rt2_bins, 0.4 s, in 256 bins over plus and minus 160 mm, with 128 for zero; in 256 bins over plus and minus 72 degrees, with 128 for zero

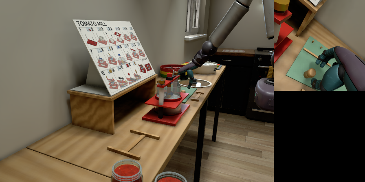R 499 -41 79, 0 0 -100, 100 -2 0, 38, tips 15 21 124, 24 73 125, 6 73 125, -10 40 66, -21 39 60. Base. Camera 195 1102 395, 44 -85 -29, -89 -46 0

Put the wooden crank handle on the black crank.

0 129 129 109 128 128 128 156 128 128 128 128 128 128 128 128 128 128 128 128 128 128 128 128 128 128
